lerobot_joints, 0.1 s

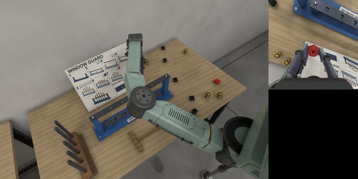R joints -20 107 94 75 73 90 -56, 802 -188 143, 1 0 -100, -2 100 0, 34. Torso joints 597. Base. Camera 350 318 874, 43 -42 -80, -78 -62 -9
{"j1.pos": -20.2, "j2.pos": 106.8, "j3.pos": 94.3, "j4.pos": 75.2, "j5.pos": 73.2, "j6.pos": 89.7, "j7.pos": -55.6, "grip.pos": 28, "t1.pos": 597.0, "forward.pos": 0.0, "left.pos": 0.0, "turn_left.pos": 0.0}

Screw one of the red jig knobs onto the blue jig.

{"j1.pos": -26.2, "j2.pos": 108.7, "j3.pos": 93.9, "j4.pos": 77.7, "j5.pos": 71.1, "j6.pos": 90.3, "j7.pos": -69.7, "grip.pos": 0, "t1.pos": 595.9, "forward.pos": -0.2, "left.pos": -0.1, "turn_left.pos": 0.0}
